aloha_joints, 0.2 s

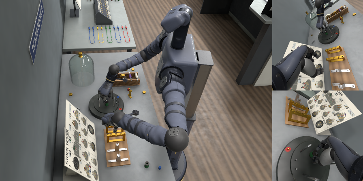R joints 24 28 -50 107 44 -63 -14, 434 -30 84, 1 0 -100, 43 90 0, 13, tips 15 28 124, 15 67 125, 7 45 63, -10 43 56, -22 41 51. L joints 25 97 -49 131 96 -34 -28, 353 296 223, 0 0 -100, -56 83 0, 24, tips 15 -20 124, 15 -74 125, 6 -44 74, -10 -41 66, -21 -39 60. Torso joints 831. Base. Camera 251 1100 1311, -1 -72 -70, -99 -7 8
[0.443, 1.689, -0.861, 2.286, 1.684, -0.589, -0.497, 0.25, 0.015, -0.020, 0.124, 0.015, -0.074, 0.125, 0.006, -0.044, 0.074, -0.010, -0.041, 0.066, -0.021, -0.039, 0.060, 0.421, 0.495, -0.875, 1.862, 0.776, -1.097, -0.237, 0.13, 0.015, 0.028, 0.124, 0.015, 0.067, 0.125, 0.007, 0.045, 0.063, -0.010, 0.043, 0.056, -0.022, 0.041, 0.051, 0.831, 0.000, 0.000, 0.000]

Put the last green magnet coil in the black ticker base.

[0.428, 1.791, -1.037, 2.290, 1.894, -0.459, -0.882, 0.25, 0.015, -0.020, 0.125, 0.015, -0.073, 0.125, 0.006, -0.043, 0.075, -0.010, -0.041, 0.066, -0.022, -0.039, 0.059, 0.467, 0.497, -0.830, 1.960, 0.805, -1.222, -0.182, 0.23, 0.015, 0.021, 0.124, 0.015, 0.072, 0.125, 0.007, 0.044, 0.067, -0.010, 0.042, 0.057, -0.022, 0.040, 0.052, 0.830, 0.000, 0.000, 0.001]
